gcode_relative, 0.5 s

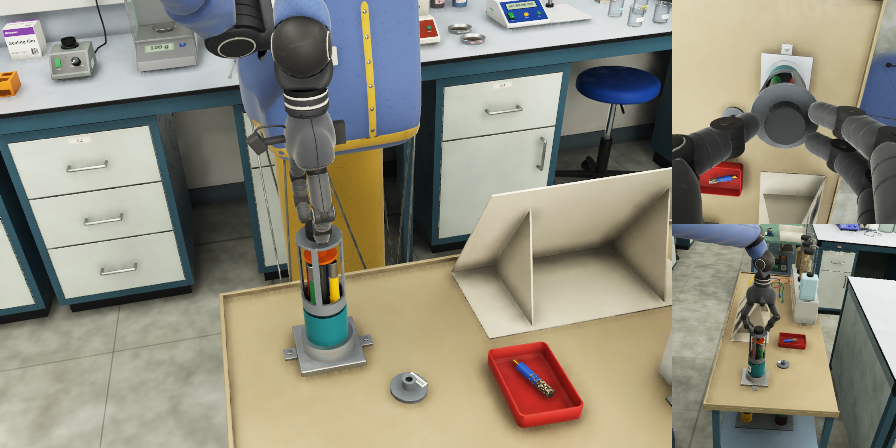R 734 -188 1066, 0 0 -100, -100 1 0, 41, tips 0 -33 176, 15 31 178, -15 31 178. Camera 1528 -311 1584, -82 16 -55, 22 97 -6

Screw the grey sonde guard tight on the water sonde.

G91 G1 X-1.5 Y2.1 Z-1.0 A-0.2 B-0.2 C52.9 S41.1
